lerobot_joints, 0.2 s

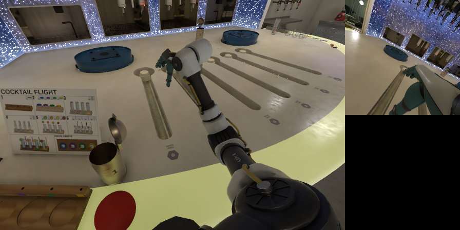R joints 41 36 107 36 -85 22, 584 -374 292, 38 16 -91, 92 -15 35, 96, tips 15 -12 123, 21 106 124, 4 106 125, -13 107 122, -28 104 102. Torso joints 405. Base. Head -35 41. Camera 65 -54 595, 60 -43 -67, -58 -81 0
{"j1.pos": 40.9, "j2.pos": 35.9, "j3.pos": 107.1, "j4.pos": 36.1, "j5.pos": -85.0, "j6.pos": 22.3, "grip.pos": 100, "thumb_x.pos": 15.0, "thumb_y.pos": -12.1, "thumb_z.pos": 123.1, "index_x.pos": 21.1, "index_y.pos": 105.7, "index_z.pos": 124.2, "middle_x.pos": 4.0, "middle_y.pos": 106.4, "middle_z.pos": 125.3, "ring_x.pos": -12.5, "ring_y.pos": 106.7, "ring_z.pos": 121.6, "little_x.pos": -28.1, "little_y.pos": 104.4, "little_z.pos": 102.2, "t1.pos": 405.3, "forward.pos": 0.0, "left.pos": 0.0, "turn_left.pos": 0.0, "pan.pos": -35.5, "tilt.pos": 41.4}

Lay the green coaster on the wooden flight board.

{"j1.pos": 45.5, "j2.pos": 29.4, "j3.pos": 103.1, "j4.pos": 28.2, "j5.pos": -88.8, "j6.pos": 20.4, "grip.pos": 100, "thumb_x.pos": 14.9, "thumb_y.pos": -12.0, "thumb_z.pos": 123.1, "index_x.pos": 21.1, "index_y.pos": 105.6, "index_z.pos": 124.3, "middle_x.pos": 3.9, "middle_y.pos": 106.3, "middle_z.pos": 125.3, "ring_x.pos": -12.6, "ring_y.pos": 106.7, "ring_z.pos": 121.6, "little_x.pos": -28.2, "little_y.pos": 104.3, "little_z.pos": 102.2, "t1.pos": 405.3, "forward.pos": 0.0, "left.pos": 0.0, "turn_left.pos": 0.0, "pan.pos": -35.4, "tilt.pos": 41.3}
